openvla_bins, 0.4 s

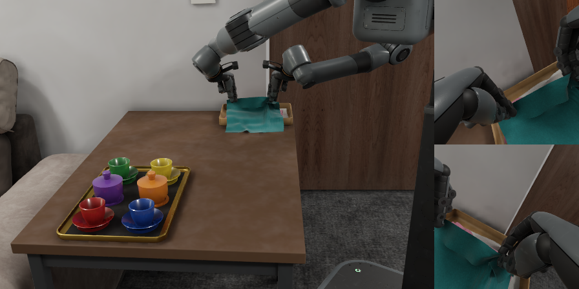R 192 -164 1685, -22 83 51, 3 -52 86, 0, tips 18 41 123, 24 55 123, 6 48 125, -14 43 56. L 57 -161 1698, 32 84 44, -17 51 -84, 0, tips 12 -50 122, 23 -46 123, 6 -64 122, -14 -43 56. Base. Camera 584, -4 -92 -38

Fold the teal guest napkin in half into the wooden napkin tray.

132 111 153 131 128 128 0 128 128 128 128 128 128 128 128 128 128 128 128 132 111 154 132 128 127 0 128 128 128 128 128 128 128 128 128 128 128 128 128 128 128
